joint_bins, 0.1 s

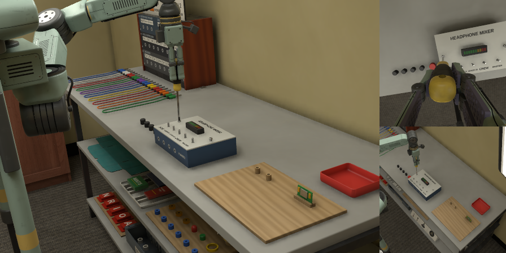R joints -73 115 74 100 62 100 -19, 665 136 223, 0 0 -100, -24 -97 0, 30. Torso joints 610. Base. Camera -8 -1182 576, 44 83 -34, 86 -50 -8

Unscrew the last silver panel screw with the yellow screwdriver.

127 127 127 129 129 128 85 40 128 128 128 128
